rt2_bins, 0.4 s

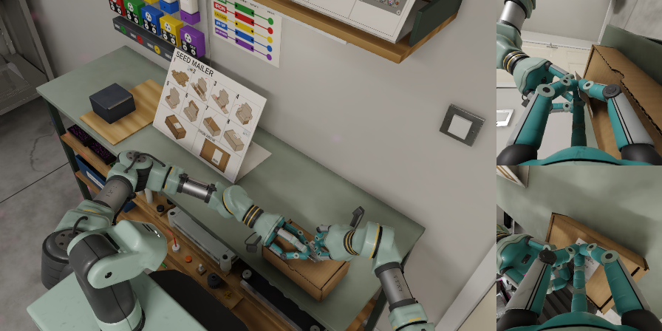R 565 -38 92, 13 63 -77, -16 -75 -64, 0, tips 0 -7 147, 6 4 147, -7 4 147. L 510 -28 99, 13 -97 -21, -65 7 -76, 0, tips 0 6 146, 6 -5 145, -4 -4 145. Base. Camera -74 -349 1106, 52 46 -72, 67 -75 0

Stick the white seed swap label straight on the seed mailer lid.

0 125 128 114 128 128 128 255 128 128 128 128 128 128 128 128 128 128 128 128 128 128 128 216 128 128 128 128 128 128 128 128 128 128 128 128
